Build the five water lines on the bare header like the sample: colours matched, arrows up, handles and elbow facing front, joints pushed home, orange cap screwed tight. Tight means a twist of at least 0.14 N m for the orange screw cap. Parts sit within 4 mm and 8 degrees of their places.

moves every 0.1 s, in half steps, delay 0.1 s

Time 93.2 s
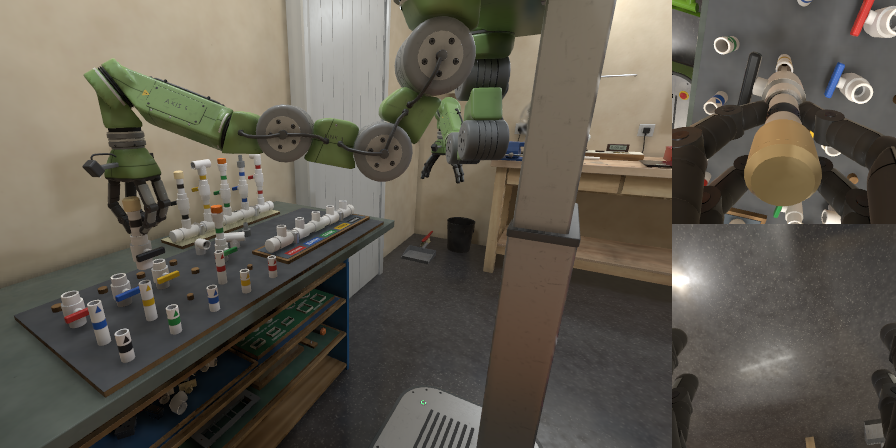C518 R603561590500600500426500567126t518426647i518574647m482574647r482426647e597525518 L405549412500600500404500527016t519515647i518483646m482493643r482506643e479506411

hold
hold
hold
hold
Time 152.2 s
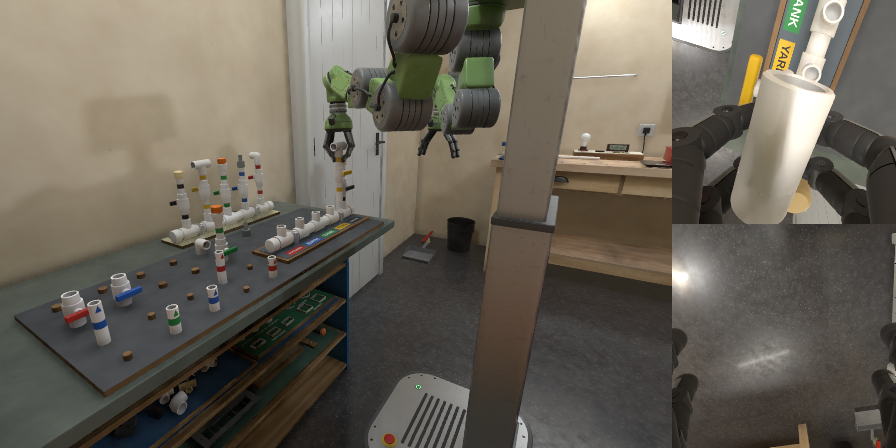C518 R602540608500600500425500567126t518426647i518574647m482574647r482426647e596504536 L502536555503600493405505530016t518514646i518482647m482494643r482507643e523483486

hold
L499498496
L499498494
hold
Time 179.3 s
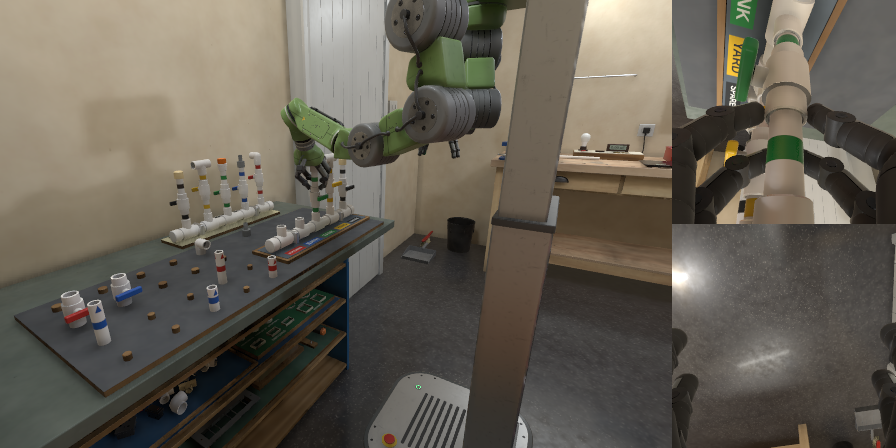C518 R603540608500600500425500567126t518426647i518574647m482574647r482426647e596504536 L482555536516587547404501530029t518523646i518478645m482485644r482516644e522516450

Lt500505500i500496500r500509501
Lt500498500m500495501
Lt500496500
Lr500501500
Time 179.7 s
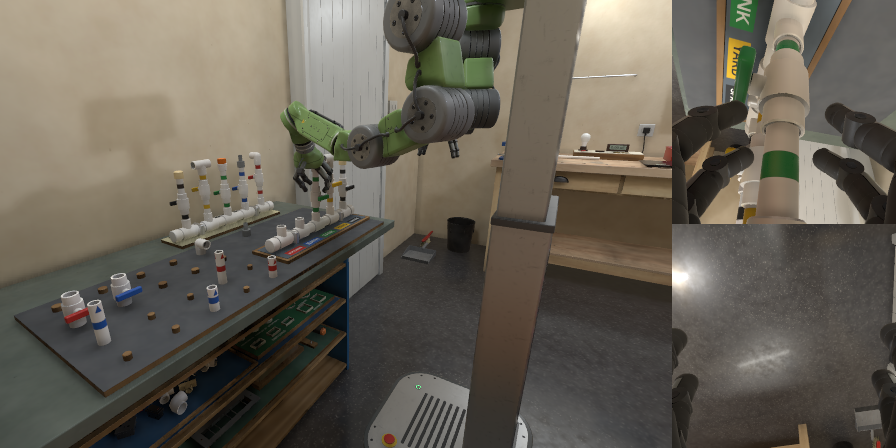C518 R602540608500600500425500567126t518426647i518574647m482574647r482426647e596504536 L482556536516587547404502530051t518534646i518467646m482470646r482530646e522516450

hold
L498490492r500501500
L496474485
L491464465
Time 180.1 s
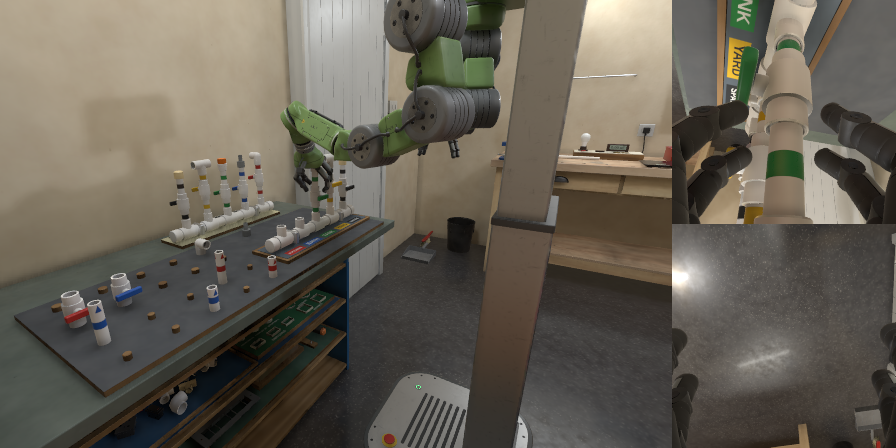C518 R602540608500600500425500567126t518426647i518574647m482574647r482426647e596504536 L482555536516587547404502530048t518532646i518468646m482469647r482531646e522516450

L485464442
L479470427
L479478425
L481484433
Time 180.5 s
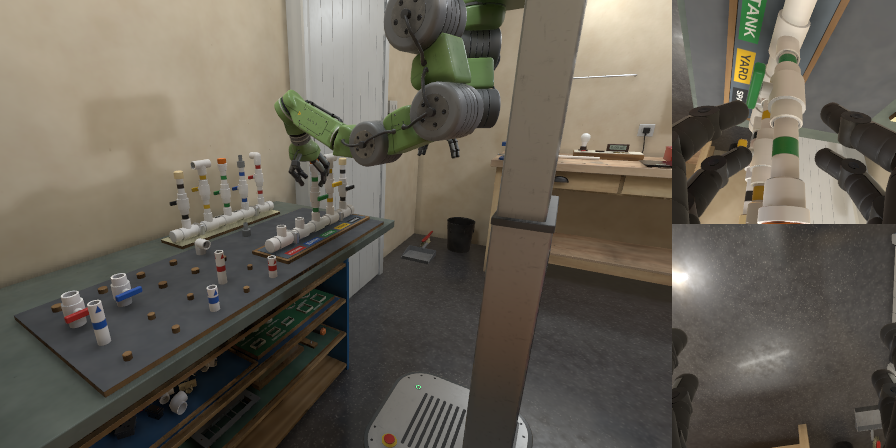C518 R602540608500600500425500567126t518426647i518574647m482574647r482426647e596504536 L479548526516587548404501529048t518532646i518468646m482469647r482532646e523514445

L484490446
L489494464
hold
hold
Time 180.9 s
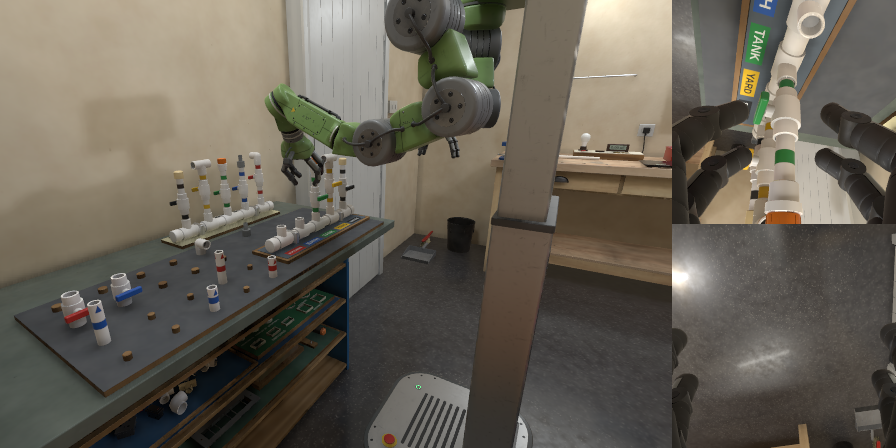C518 R602540608500600500425500567126t518426647i518574647m482574647r482426647e596504536 L476546515516587547404501529048t518532646i518468646m482469647r482532646e525513440

hold
hold
B501500500
B508500500
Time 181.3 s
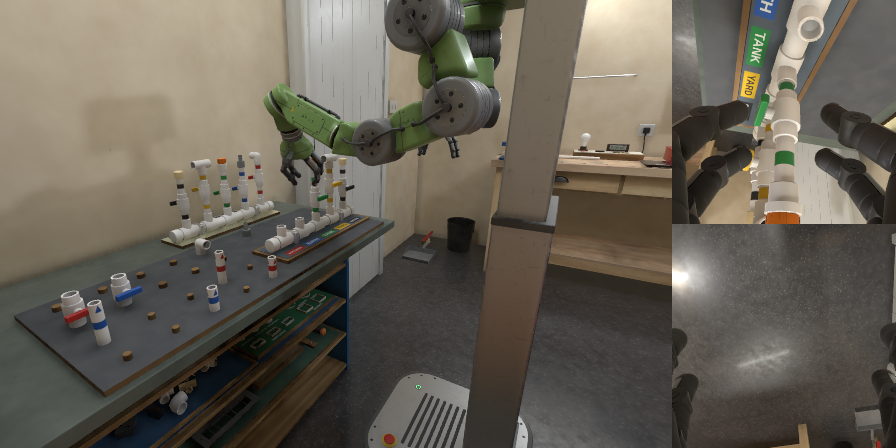C518 R602540608500600500425500567126t518426647i518574647m482574647r482426647e596504536 L475546515516587547404502530048t518532646i518468646m482469647r482532646e525513440

B521500500
B533500500
B538501500
B535501500
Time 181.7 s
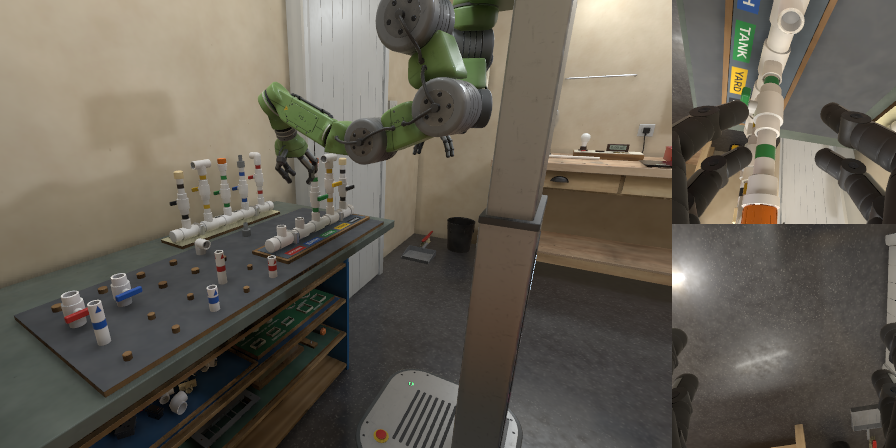C518 R596539612500600501425499567126t518426647i518574647m482574647r482426647e590504540 L469545519515587547404501530048t518532646i518468646m482469647r482532646e518513444

L496502499 B525501500
hold
hold
hold
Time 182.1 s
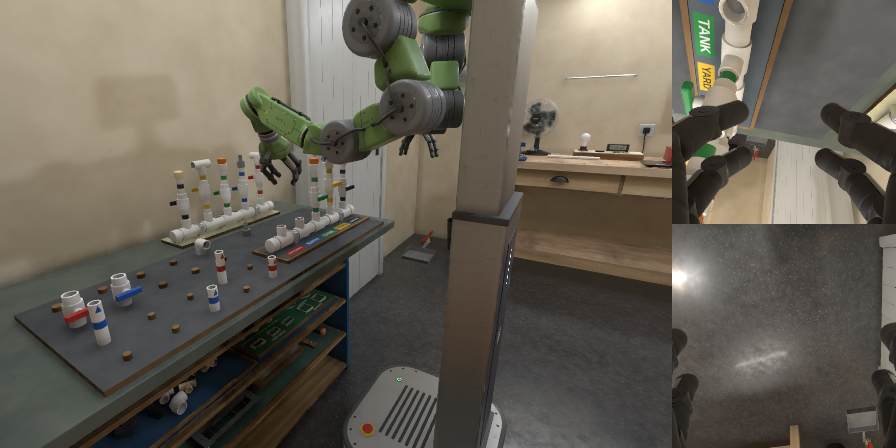C518 R585540619501600500425501566126t518426647i518574647m482574647r482426647e581504545 L458547525517587547404502530048t518532646i518468646m482469647r482532646e509513450

hold
hold
hold
hold
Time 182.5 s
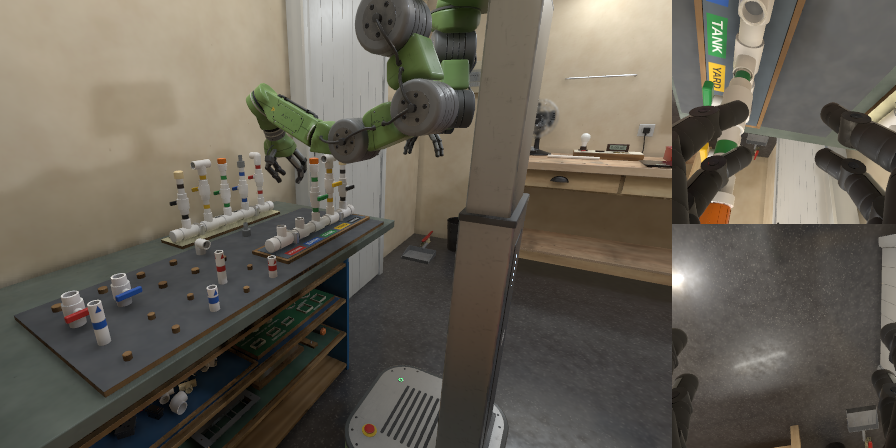C518 R588539617500600501425500567126t518426647i518574647m482574647r482426647e582504545 L462545523516587547405501530048t518532646i518468646m482469647r482532646e510513449

hold
hold
hold
L482516503495510503500m500501500r500499500
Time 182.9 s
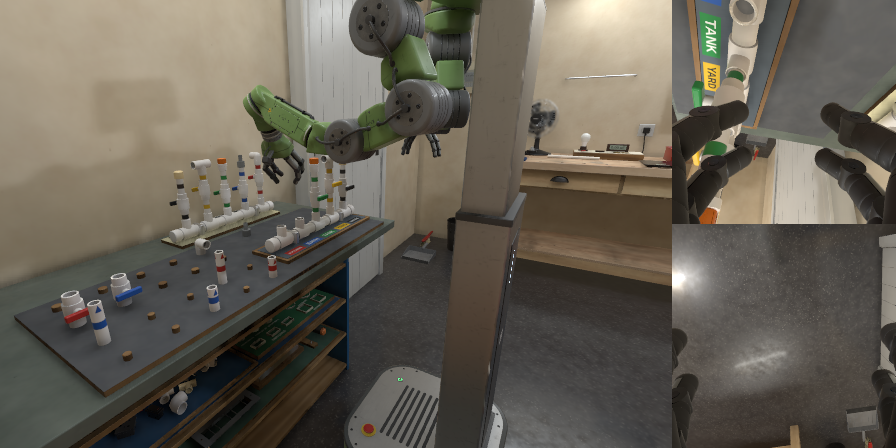C518 R587540618500600500425500567126t518426647i518574647m482574647r482426647e581504545 L460546524516587547404502530048t518532646i518468646m482469647r482532646e510513450

L454540512487522505500t500495500i500505500m500505500r500495500
R494500501 L429560520476538512500
L417570523471550518500t500496500m500505500r500496500
L414572526467560525500t500497499i500504499m500505499r500496499
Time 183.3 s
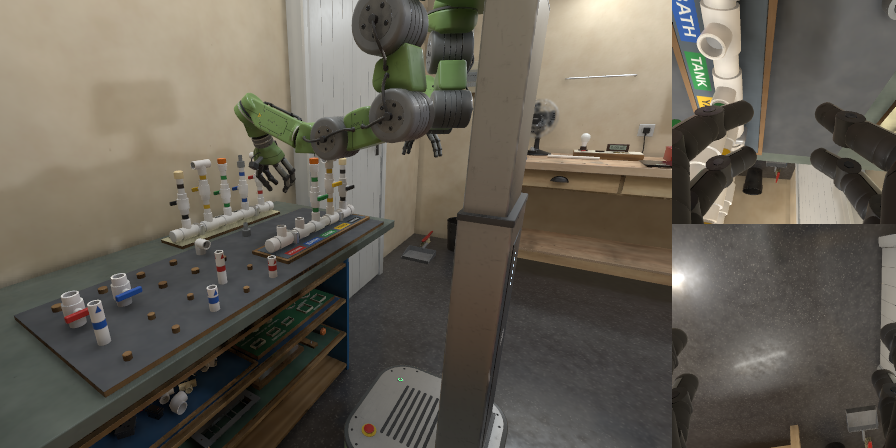C518 R587540617500600500425500567126t518426647i518574647m482574647r482426647e581504545 L451555526519592533412501548040t518528646i518472646m482473647r482527646e500512457

L417572523468564529500t500488497i500517495m500518495r500483495
L425566521475560531500t500499500i500502500m500502500r500498500
L430564518481552532500t500492498i500512497m500511497r500489497
L439554513486538526500t500505502i500493503m500491503r500507503
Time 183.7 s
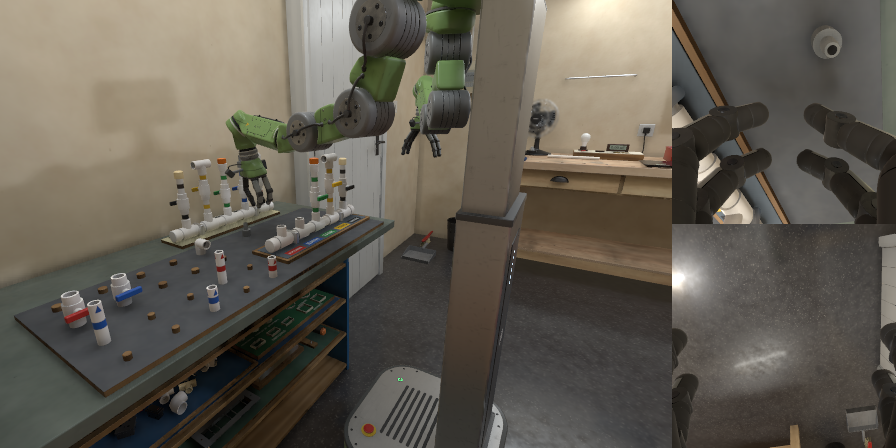C518 R587540618500600500425500567126t518426647i518574647m482574647r482426647e581504545 L433570531511599506440502580025t518522645i518481645m482482645r482519644e485509473

L453540510493526520500m500492502
L472522505497514513500t500505502
hold
Li500499500
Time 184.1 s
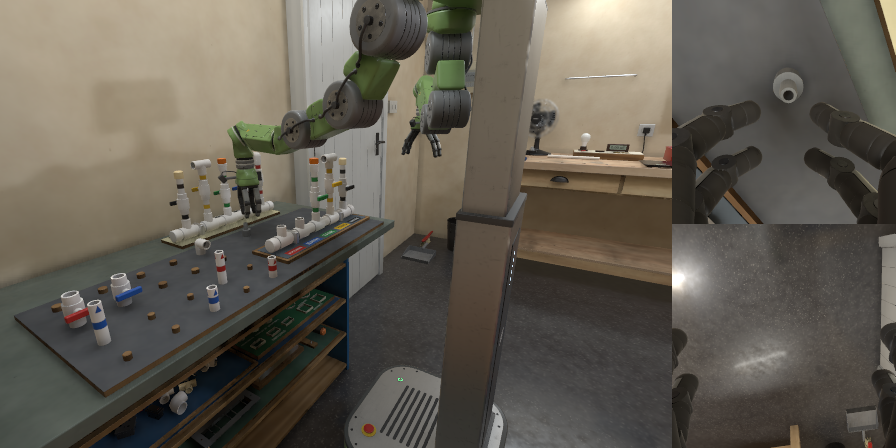C518 R587540618500600500425500567126t518426647i518574647m482574647r482426647e581504545 L425577533501600500454501589033t518525647i518476647m482476647r482524647e480508480

Lr500501500
L501504496
L500524498
L498546499
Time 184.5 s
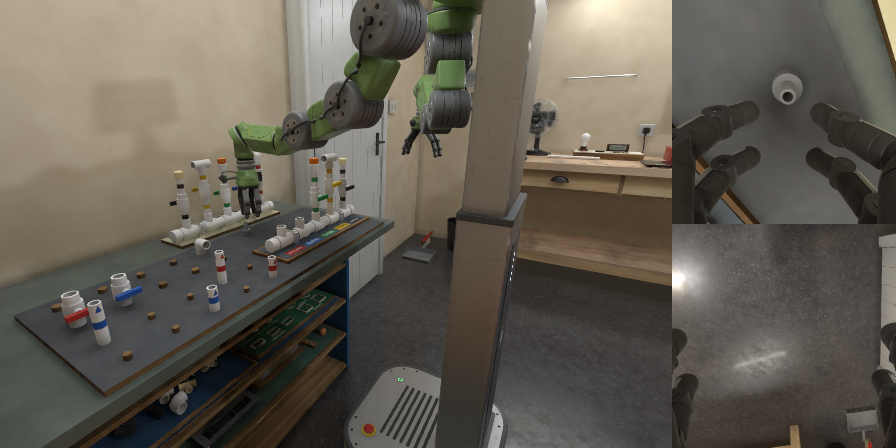C518 R587540617500600500425500567126t518426647i518574647m482574647r482426647e581504545 L425578533500600500454500589034t518525647i518475647m482475647r482525647e481509480

L498554499
L498548499
L500526498
L501508498
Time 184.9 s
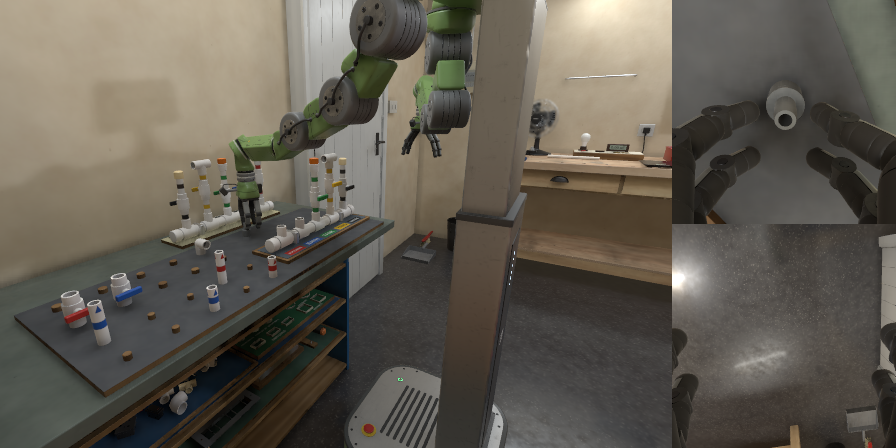C518 R587540618500600500425500567126t518426647i518574647m482574647r482426647e581504545 L424589533500600500454501589034t518525647i518475647m482475647r482525647e479509481

hold
hold
Lt500497500i500503500m500503500r500497500
L501496498t500495500i500505500m500505500r500495500
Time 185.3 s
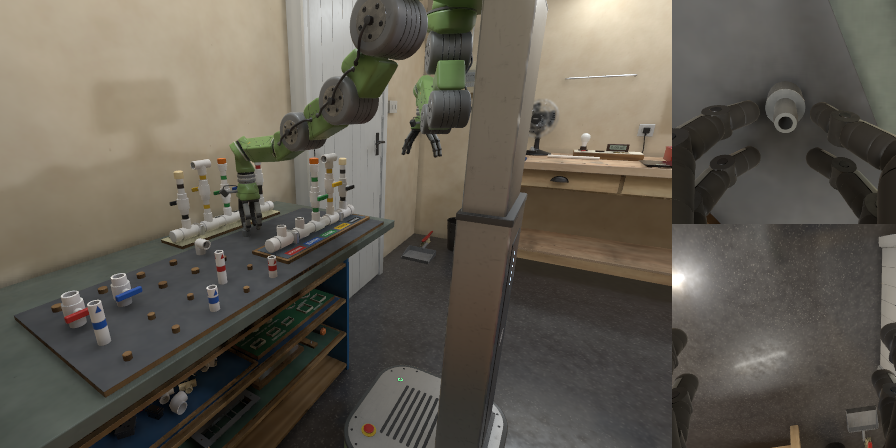C518 R587540617500600500425500567126t518426647i518574647m482574647r482426647e581504545 L424589533500600500454500589033t518525647i518475647m482475647r482525647e479509481

Lt500495500i500505500m500505500r500495500
L501498498t500495500i500505500m500505500r500495500
Lt500495500i500505500m500505500r500495500
Lt500495500i500505500m500505500r500495500
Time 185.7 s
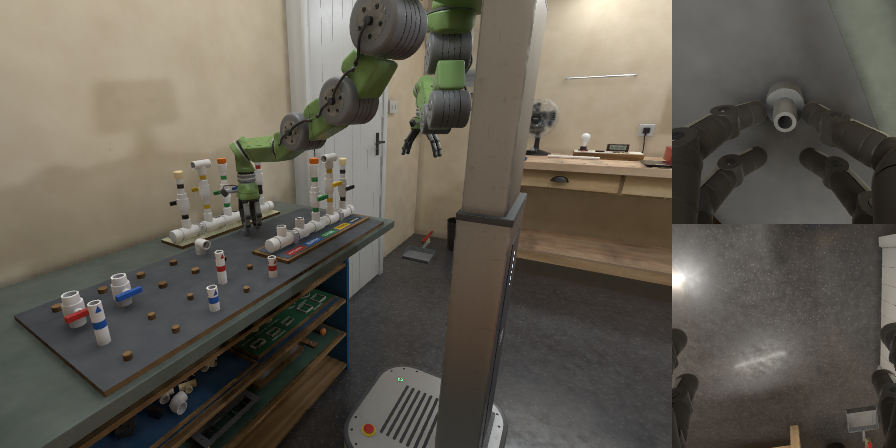C518 R587540618500600500425500567126t518426647i518574647m482574647r482426647e581504545 L424589533500600500454500589021t518518647i518481647m482481647r482519647e479509481

Lt500495500i500505500m500505500r500494500
Lt500495500i500505500m500505500r500494500
Lt500499500i500501500m500505500r500495500
Lt500496498i500507497m500505498r500495498
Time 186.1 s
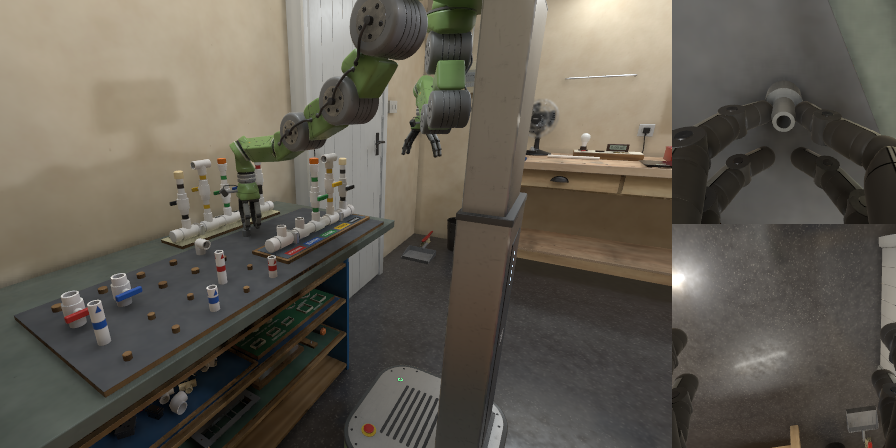C518 R587540617500600500425500567126t518426647i518574647m482574647r482426647e581504545 L424589533500600500454500589013t518513647i518485647m482487647r482512647e479509481

Lt500492496i500513494m500510495r500490495
L501496498t500488494i500518492m500513493r500487493
L501484498i500516493
L501470498t500488495i500517493m500509496r500491496
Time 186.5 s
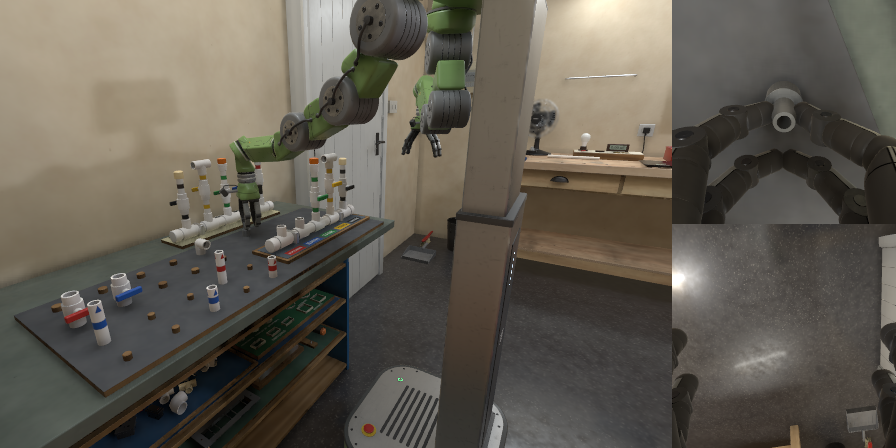C518 R587540617500600500425500567126t518426647i518574647m482574647r482426647e581504545 L424589533500600500454500589009t519512646i518487646m482494643r482506644e479509481

L501454498t500489496
L501442498
L501438496
L501444496
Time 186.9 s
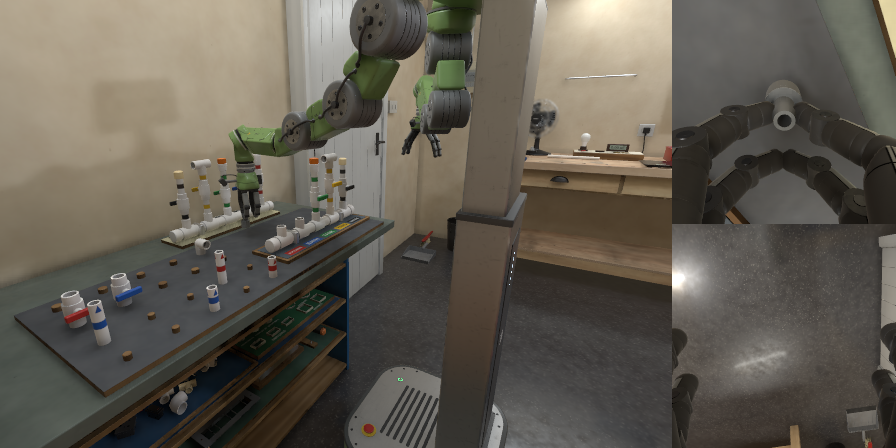C518 R587540617500600500425500567126t518426647i518574647m482574647r482426647e581504545 L424579533499600500454500589008t519512646i518487646m482494643r482505644e480509480

L501466498
L500486498
hold
hold
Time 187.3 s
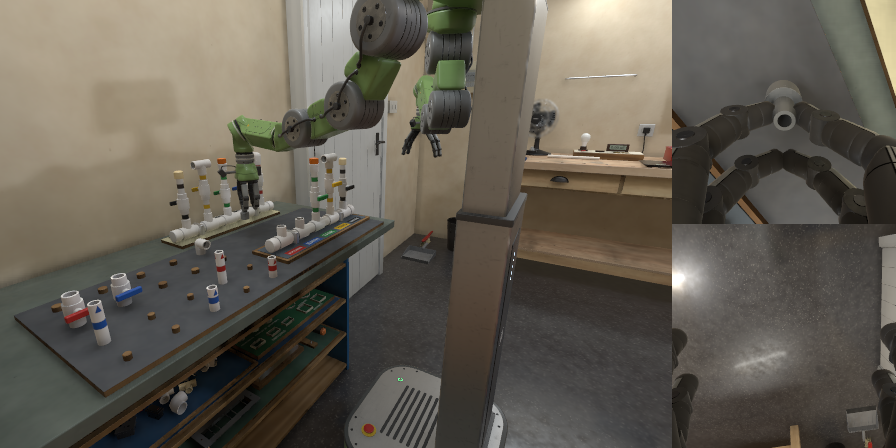C518 R587540617500600500425500567126t518426647i518574647m482574647r482426647e581504545 L424573533500600500454500589008t519512646i518487646m482494643r482505644e481507480

hold
B498507500
B494519500
B489533500
